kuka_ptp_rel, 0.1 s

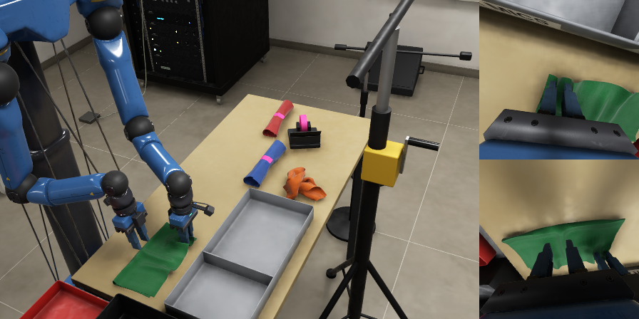R joints -15 -14 120 -3 -97 15, 373 -146 66, 18 0 -98, 1 100 0, 28. L joints -33 17 77 1 -94 -144, 468 -37 19, 0 -2 -100, 6 -100 2, 16. Torso joints 789. Base. Camera 1189 -912 1165, -40 69 -60, 89 46 -6

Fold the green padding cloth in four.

L: PTP_REL {A1 -0.05, A2 0.03, A3 -0.08, A4 -0.05, A5 0.04, A6 0.05}
L: GRIP(18.8)
